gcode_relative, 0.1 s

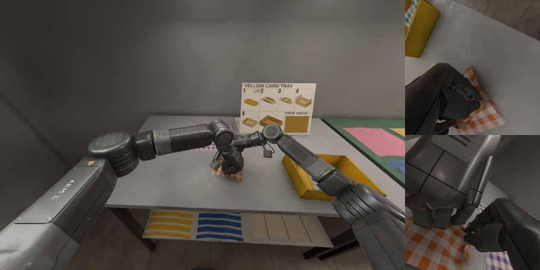R 572 -103 873, 7 31 -95, 20 93 31, 0, tips 16 41 125, 21 53 127, 2 48 124, -12 47 121, -28 49 109. L 486 -86 871, 27 26 -93, 21 93 32, 0, tips 14 -39 125, 21 -51 125, 4 -50 127, -12 -47 122, -27 -49 110. Base. Head 2 34. Camera 119 2 1356, 78 3 -62, 4 -100 0

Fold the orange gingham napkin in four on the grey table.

T1 M100 (thumb) -0.5 -1.2 1.4
T1 M100 (index) -0.4 1.3 0.3
T1 M100 (ring) 0.0 0.9 -0.1
T1 M100 (little) 0.0 2.1 0.0
T2 G91 G1 X0.1 Y-0.5 Z-0.6 A-0.4 B0.0 C0.0 S0.0
T2 M100 (thumb) -0.4 2.4 2.2
T2 M100 (index) 0.7 -1.8 0.8
T2 M100 (middle) 0.3 -1.5 0.3
T2 M100 (little) -0.9 -1.1 0.0
